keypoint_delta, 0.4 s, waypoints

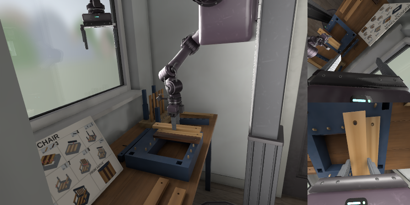R 89 397 882, 1 100 0, 40 0 92, 50. L -219 -28 799, 0 100 0, -97 0 -23, 110. Base. Camera 546, -2 29 96, 100 7 0

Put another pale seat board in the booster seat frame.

R479533454501501510495501492 L500500500 B500500500
